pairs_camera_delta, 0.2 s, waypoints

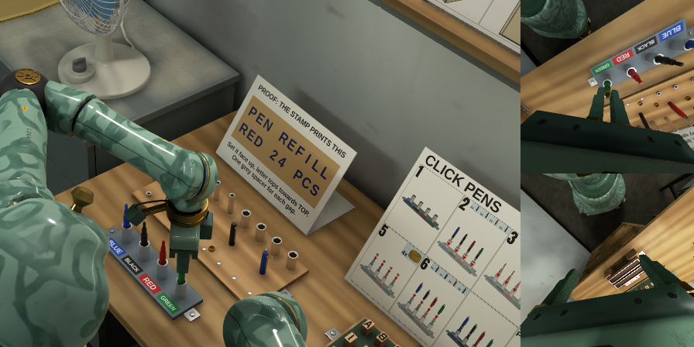R -16 323 1000, -10 73 68, -20 -68 70, 110. L -135 154 1367, -11 73 68, -3 -69 73, 12. Base. Camera 1159, 10 -73 -68

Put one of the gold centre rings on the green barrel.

R: position x=+0 y=+0 z=+0 | L: position x=+0 y=+2 z=+2 grip=-4 | base forward=+0 left=+0 turn_left=+0.0
